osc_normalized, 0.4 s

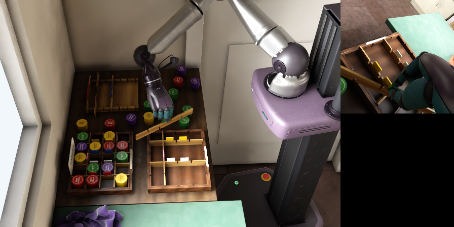R 457 -67 111, -1 5 -100, -27 96 5, 0, tips 15 40 124, 17 53 125, 6 45 63, -11 43 56, -22 42 51. Base. Camera 687 1018 1287, -15 -68 -72, -98 22 0

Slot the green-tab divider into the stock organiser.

[-0.116, 0.231, 0.002, 0.003, -0.003, 0.479, 1.00, 0.000, 0.000, 0.000, 0.000, 0.000, 0.000, 0.000, 0.000, 0.000, 0.000, 0.000, 0.000, 0.000, 0.000, 0.000, 0.000, 0.000, 0.000]
